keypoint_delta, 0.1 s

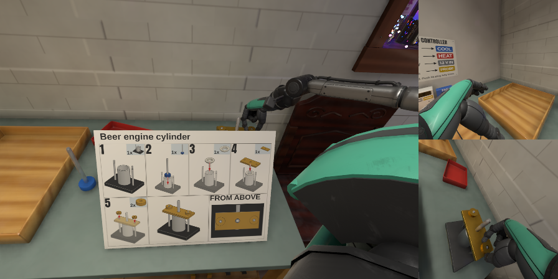R 173 412 544, 1 100 -1, -66 2 76, 6, tips 4 31 125, 26 60 125, 6 44 75, -10 41 66, -21 40 60. L -479 351 85, -9 67 73, 87 41 -27, 96, tips 15 12 123, 21 -106 124, 4 -106 125, -13 -107 122, -28 -104 102. Base. Head -41 37. Camera 555, 4 65 75, 100 -6 0

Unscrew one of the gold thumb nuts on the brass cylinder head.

R500500501496501505503501496t495503500i504500501m500500499r500500499l500500500 L500500501 B500500500
